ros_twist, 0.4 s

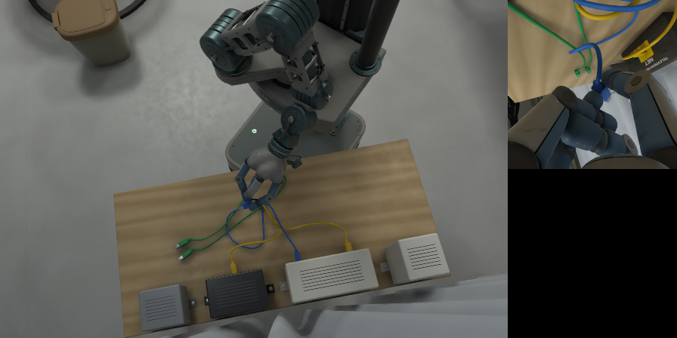R 446 113 114, 78 -9 -61, 61 26 74, 0, tips 0 22 127, 27 0 164, 0 -18 95, 3 0 148. Base. Camera 632 345 1211, -23 -23 -95, -59 81 -5

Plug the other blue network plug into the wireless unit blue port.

twist: {linear: {x: -0.144, y: 0.190, z: 0.004}, angular: {x: -0.55, y: 0.02, z: 0.46}}
gripper: {position: 0.000}
thumb: {thumb_x: 0.000, thumb_y: 0.000, thumb_z: 0.000}
index: {index_x: 0.000, index_y: 0.000, index_z: 0.000}
middle: {middle_x: 0.000, middle_y: 0.000, middle_z: 0.000}
ring: {ring_x: 0.000, ring_y: 0.000, ring_z: 0.000}
cmd_vel: {linear: {x: 0.000, y: 0.000}, angular: {z: 0.000}}
